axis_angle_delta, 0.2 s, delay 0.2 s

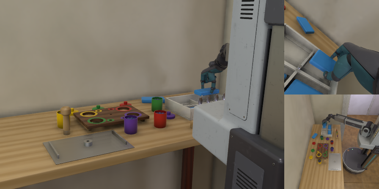R 757 -188 87, 4 0 -100, 98 19 4, 28, tips 15 12 122, 15 77 123, 7 32 70, -8 28 64, -17 31 56. Base. Camera -598 592 464, 92 -30 -26, -31 -95 2

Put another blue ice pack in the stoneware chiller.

position: -0.1 0.1 -3.9; rotation: 0.01 -0.04 1.00 0.8; gripper: 1.3; thumb: 0.0 1.5 -0.2; index: 0.1 -1.8 -0.2; middle: 0.0 0.0 0.1; ring: 0.0 0.0 -0.1; little: 0.1 0.0 0.1
base: 0.0 0.0 0.0
